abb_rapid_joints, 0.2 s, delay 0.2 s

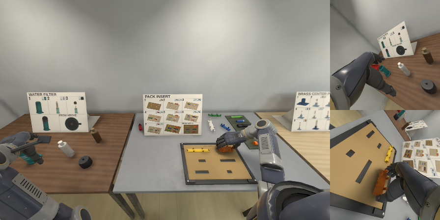R joints 69 48 -35 59 65 -104 -108, 434 -485 40, 17 -4 -98, 27 96 1, 81, tips 14 0 124, 21 101 125, 4 92 125, -12 91 122, -27 91 108. L joints 20 35 13 118 -1 -94 -8, 484 425 254, 33 18 -93, -82 -43 -37, 96, tips 15 12 123, 21 -106 124, 4 -106 125, -13 -107 122, -28 -104 102. Torso joints 628. Base. Head -13 37. Camera 118 -20 643, 78 -17 -60, -22 -98 0
T_ROB_R: MoveAbsJ [68.6,48.2,-34.8,58.9,64.9,-104.1,-107.6], vmax, fine, tool0;
T_ROB_R: g_MoveTo 81.2;
T_ROB_R: Set_thumb [14.2,0.0,124.4];
T_ROB_R: Set_index [20.7,101.0,124.6];
T_ROB_R: Set_middle [4.2,91.5,125.2];
T_ROB_R: Set_ring [-12.5,91.3,121.7];
T_ROB_R: Set_little [-26.9,91.1,108.5];
T_ROB_L: MoveAbsJ [20.0,35.2,13.5,118.1,-1.4,-93.6,-8.4], vmax, fine, tool0;
T_ROB_L: g_MoveTo 96.0;
T_ROB_L: Set_thumb [15.0,12.0,123.1];
T_ROB_L: Set_index [21.1,-105.7,124.2];
T_ROB_L: Set_middle [4.0,-106.2,125.3];
T_ROB_L: Set_ring [-12.6,-106.9,121.5];
T_ROB_L: Set_little [-28.2,-104.4,102.2];
Set_torso [627.7];
Set_base [0.0,0.0,0.0];
Set_head [-12.6,36.8];

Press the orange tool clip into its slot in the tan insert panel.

T_ROB_R: MoveAbsJ [68.5,47.6,-35.0,58.2,64.5,-103.3,-108.5], vmax, fine, tool0;
T_ROB_R: g_MoveTo 66.3;
T_ROB_R: Set_thumb [17.2,18.0,124.4];
T_ROB_R: Set_index [19.4,85.2,126.5];
T_ROB_R: Set_middle [4.2,91.4,125.3];
T_ROB_R: Set_ring [-12.5,91.2,121.7];
T_ROB_R: Set_little [-27.3,92.6,107.6];
Set_base [-0.2,-0.2,0.0];
